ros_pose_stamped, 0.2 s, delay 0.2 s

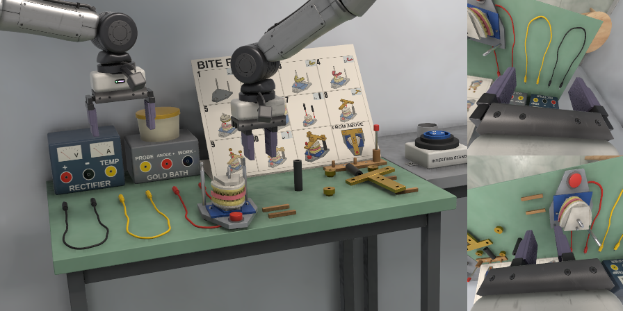R -44 -65 977, 0 0 -100, 2 100 0, 33. L -7 190 1054, 0 0 -100, 0 100 0, 94. Base. Camera -1326 369 1337, 93 -27 -26, -30 -95 -6
right_pose: {position: {x: -0.0439, y: -0.0650, z: 0.9766}, orientation: {x: 0.009, y: 1.000, z: 0.001, w: 0.002}}
right_gripper: {position: 0.0331}
left_pose: {position: {x: -0.0071, y: 0.1902, z: 1.0536}, orientation: {x: 0.000, y: -1.000, z: 0.000, w: 0.000}}
left_gripper: {position: 0.0940}
base: {forward: 0.0000, left: 0.0000, turn_left: 0.000}

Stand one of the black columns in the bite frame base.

right_pose: {position: {x: 0.0190, y: -0.1416, z: 0.9705}, orientation: {x: 0.013, y: 1.000, z: 0.001, w: 0.002}}
base: {forward: 0.0000, left: -0.0002, turn_left: 0.000}
